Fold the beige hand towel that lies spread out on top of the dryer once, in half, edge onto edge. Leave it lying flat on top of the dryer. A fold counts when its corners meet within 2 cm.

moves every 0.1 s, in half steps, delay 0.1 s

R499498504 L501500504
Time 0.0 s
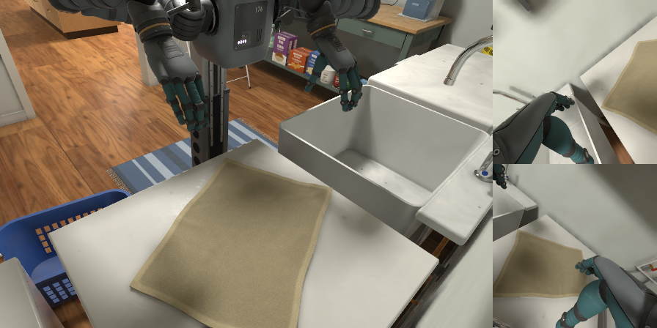C539 R475578387500600501566500425096t515488623i521606624m504606625r487607622l472604602e404540442 L555583422500600500434500575096t515512623i521394624m504394625r487393622l472396602e586544489

Lm500502500
Li498500500m500519499r500511501l500502501
R501500502 L499498502i496500500m500544485r500542494l502524507
Li495500500m501555462r502564467l506554496
Lm502542456r503552448l507562468
Li498500500m502519468r502525456l504538454
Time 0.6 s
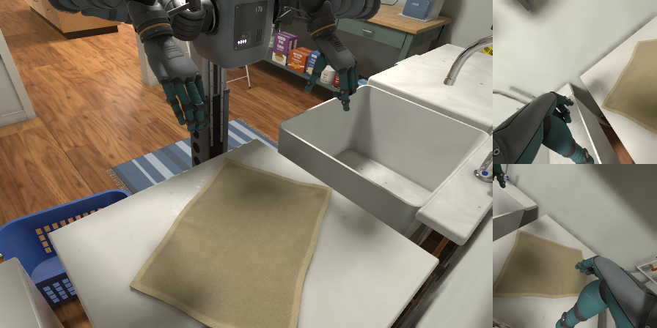C539 R475578387500600501566500425096t515488623i521606624m504606625r487607622l472604602e404540442 L555583422500600500434500575074t515512623i516395624m505452592r489457592l477449598e586544489

Ll502512462
Lm501501494r500500495l500500484
Lm500500495r500499495l501500495
Rm500498500
Ri498500500m500481499r500489501l500498501
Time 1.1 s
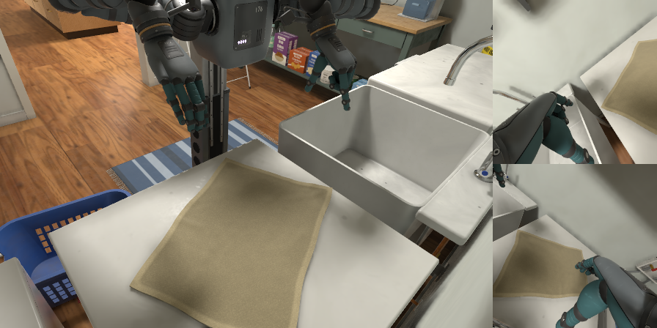C539 R475578387500600501566500425096t515488623i521606624m504606625r487607622l472604602e404540442 L555583422500600500434500575072t515512623i516395624m506457574r490460567l479461561e586544489

Ri496500500m500456485r500458494l502476507 Ll500500499
Ri495500500m502444462r502436467l506446496
Rm502458456r503448447l507438468
Ri498500500m502481468r502476456l504462454
Rl502488462
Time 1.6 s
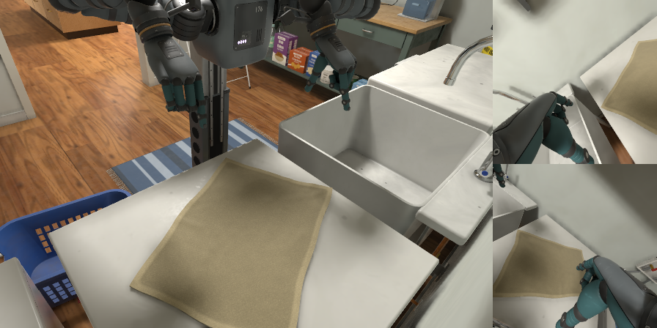C539 R475578387500600501566500425071t515488623i516604624m506544582r490539575l478538577e404540442 L555583422500600500434500575072t515512623i516395624m506457574r490460566l479461560e586544489

Rm500499494l500500484
Ri500499500m500500495r500501495l501500494
R499500498t500506501i499494501 L495500503498504499500t500494501i500505501
R497502489498498501500t500511501i499489501 L485502502499512498500t500489501i500511501
R494508478t500512501i500485501r500500499 L473506501499522498500t500489501i500511501
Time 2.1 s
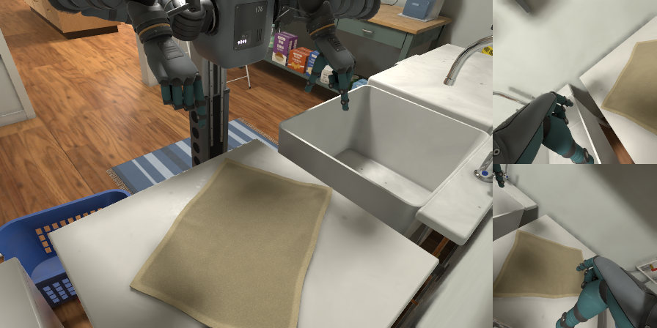C539 R475578385500600500566500425063t515493624i515599625m506543574r490541567l479539559e405540442 L553583422501600499437501578063t515507624i516400625m506457574r490460566l479461560e586544488

R491512466498496501500t500513500i500486500 L463508500497532497500t500487500i500512500
R490512462496496501500t500513500i500487500 L458510501497536495500t500487500i500513500
R490512462495496503500t500513500i500488500 L458510501497536495500t500487500i500513500
R490514462495496503500t500513500i500487500 L458510501497538497500t500487500i500513500
R490516460495496503500t500512500i500495500 L459510499497538497500t500488500i500512500
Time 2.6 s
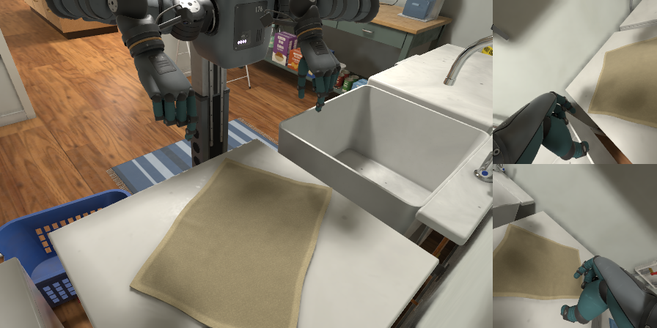C539 R472582374498600497569499428032t515513624i515577625m506543574r490540566l479539559e406542437 L542586421504600496466505594034t515487624i516420625m506457574r490460566l479461560e586547488

R492514460t500509500i500495500 L461512499497536495500t500491500i500505500
R492514462498496501500t500499500i500497500 L458514501497536495500t500498500i500504500
R489516464495496503500t500502499i501491499m500500498r500500498l500501499 L458512501497538497500t500498500i499502500
R491516464495496503500t500502500i500498500m500500501r500500499l500500501 L461512499497538497500t500500499i500503500e495506495
R491516464495496503500t500505500i500498500m500501500l500500501 L463514500497536497500t500494499i500507499m500500498r500500498l500499498
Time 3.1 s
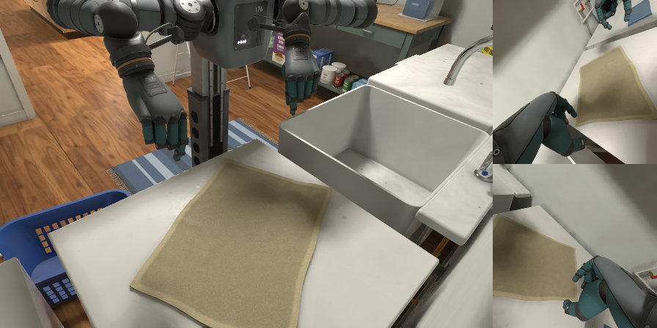C539 R470586363496600494572498430021t515520624i516569625m506543573r490540565l479539559e409546431 L531590420506599492501508600022t515479624i515428625m506457574r490460566l479461560e585550486

R491518464495496503500t500501500i499502500m500500501r500500501 L462514502497536497500t500499500i500501500m500500501r500500499l501500500
R491518466495496503500 L462514502497538497500t500495500i500504500m500500499l500500499
R493518467496496501500m500500501 L465516500497538495500t500502501i500497501m500500501r500500501l500500501
R493518467496496501500 L465516500497536495500
R492520469495496503500 L465518500497536497500
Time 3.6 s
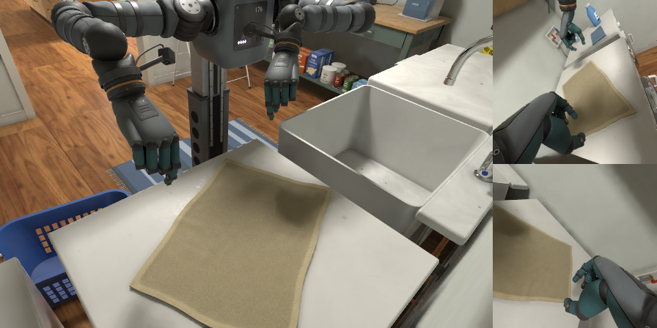C539 R467592352495599490574497433021t515522624i515571625m506543574r490540566l479539560e413550426 L521594419507599487536509593019t515477624i516429626m506457573r490460566l478461559e584553484

R492520471495496503500 L466518501497536497500t500501500
R492520471495496503500 L468518502497536495500
R494520471496496501500 L468518502497538495500
R494520471498496501500 L468520502497538497500e489506489
R493522473497496503500 L471520500497536497500
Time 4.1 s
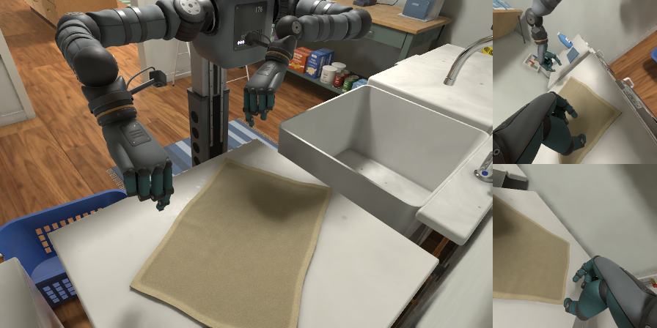C539 R465597344494599487577496436021t515521624i515571625m506543574r490540566l479539560e416554422 L513599418506598483564509576021t515478624i516429626m506457574r490460566l478461559e582556482

R494522476495496503500 L473520501495536496500
R494524478495496503500 L475522501497538495500
R493524479495496503500 L477522502497538495500
R493524479495496503500 L477522502497536497500
R495524480496496501500 L479522502497536497500
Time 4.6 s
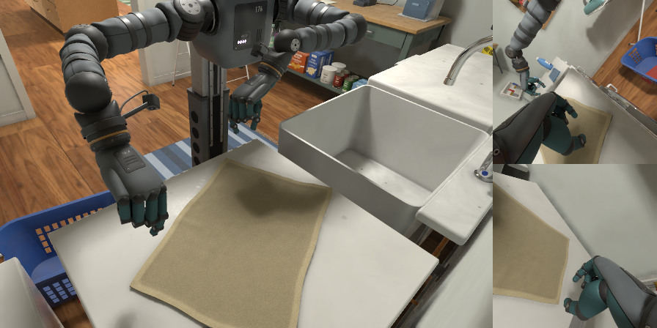C539 R463605335492598483580496440021t515521624i515571625m506543574r490540566l479539560e421559417 L505606417503598478588508547021t515478624i516429626m506457574r490460566l478461559e578560479

R497524482496496501500 L481524503495538495500
R496524484495496503500 L481524503495538495500
R496524486495496503500 L482526503497538495500
R497526489497496503500 L485526502497538495500
R496528491497496503500 L487526501495538495500
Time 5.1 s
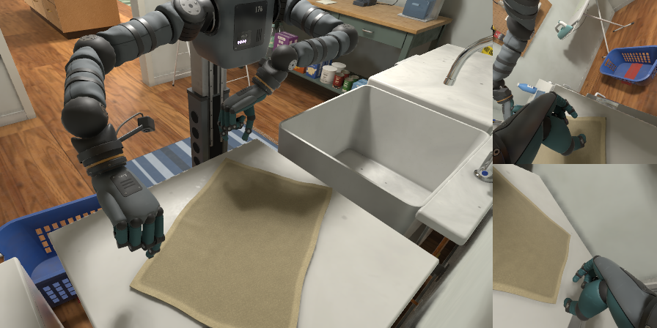C539 R462612330491597479582496443021t515521624i515571625m506543574r490540566l479539560e425564414 L499613416499597475599505513021t515478624i516429626m506457574r490460566l478461559e572566475

R498528493496496501500 L489528503495538496500
R499528496496496501500 L491528504497536497500
R499528498495496503500 L493528502497536495500
R499526498495496503500 L495526503497536495500
R500524500 L497524503497532497500
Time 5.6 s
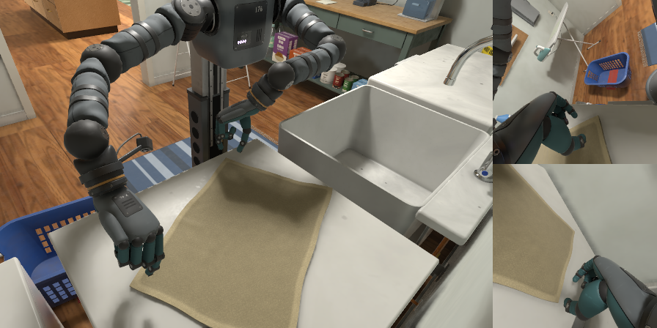C539 R461621327490596475584495447021t515521624i515571625m506543574r490540566l479539560e428567413 L497621416494596474598501478021t515478624i516429626m506457574r490460566l478461559e563572472

R499518502498498501500 L499520504497524497500
R501514504498498501500 L501516504497518497500
R500508506 L501508502499512498500
hold
L499500504
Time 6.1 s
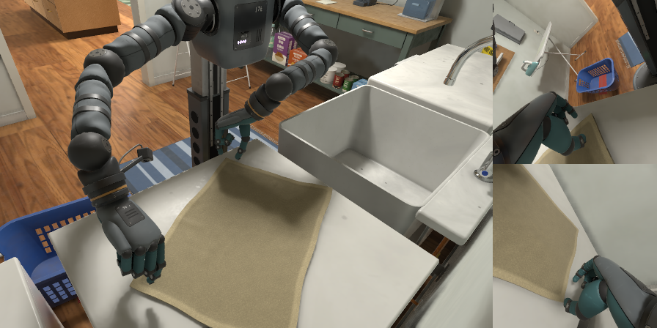C539 R461625327489596474585495448021t515521624i515571625m506543574r490540566l479539560e429569413 L497625416491596474593498464021t515478624i516429626m506457574r490460566l478461559e560574470

hold
R501498504
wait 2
L503498505
hold
L501498504
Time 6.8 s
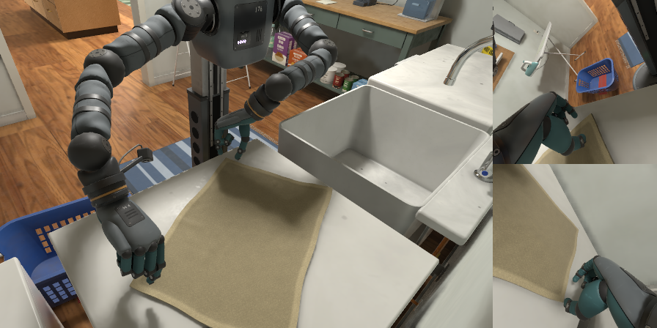C539 R461625327489596474585495448021t515521624i515571625m506543574r490540566l479539560e429569413 L497625416492596474593498464021t515478624i516429626m506457574r490460566l478461559e560574471

hold
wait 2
R500502506 L500504506
R502506509 L500508506
R502508509 L502510507
R502508509 L503510505
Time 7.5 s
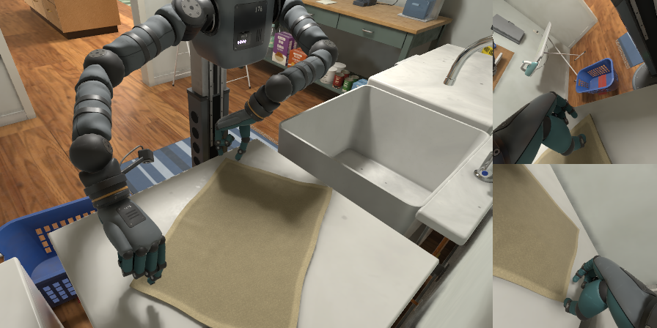C539 R461626327489596474585496448021t515521624i515571625m506543574r490540566l479539560e429569413 L497626417492596474593498464021t515478624i516429626m506457574r490460566l478461559e560575471

R502508509 L501510504
R502508509 L501510504e495498496
R502508509 L500508506498502499500
R502508509 L502508507
R502508509 L502510507
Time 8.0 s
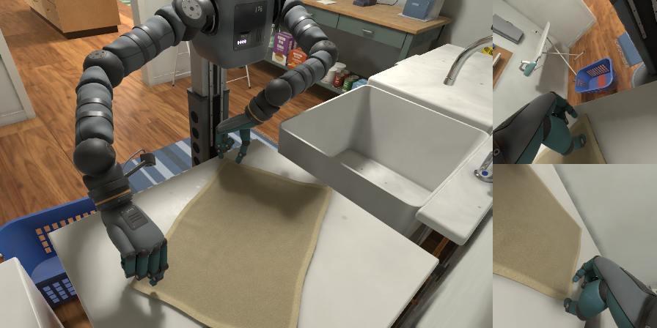C539 R462629328489596474585495448021t515521624i515571625m506543574r490540566l479539560e428570414 L497629417492596473593498463021t515478624i516429626m506457574r490460566l478461559e560576471

R500508506 L503510505
R499508502 L501508502
R500508500 L498508501
R499506498 L497508503
R499506498i500501500 L497508503
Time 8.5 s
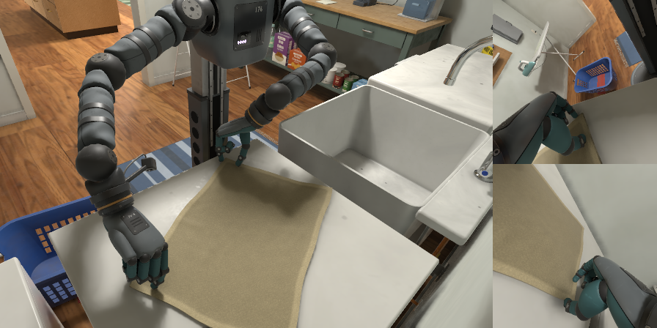C539 R462632328489596474585495448021t515522624i515571625m506543574r490540566l479539560e430572413 L497632417492596473593498463021t515478624i516429626m506457574r490460566l478461559e560577471

R501506498t500504500i500497500m500500499r500500499l500500499 L498508501
R500498506t500508499i501493499m500500497r500500497l500500497 L501498504i499499500
R500498506t501512498i501490498l501500497
Rt501510498i501490498m500500497r500500497 Lt500499500
Rt501507499i501493499m500500497r500500497l501501497
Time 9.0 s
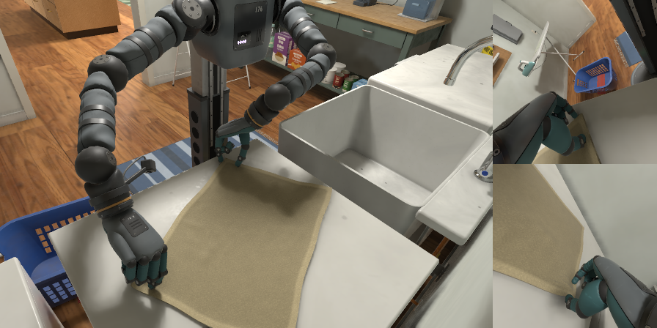C539 R462632327489596474585496448009t516530623i516564624m506543571r490540564l479539557e430572413 L497632417492596473593498463021t515479624i515428626m506457574r490460566l478461559e560577471

Rt500505499i500495499m500500497
Rt500504500i500496500m500500497r500500497
Rt499501500i499499500m500500497r500500497l500500498
Rt499496502i499503502m500500497l500500498
Rt499498501i499502501m500501498r500501499l500501499 L501500502t500495500i500506500
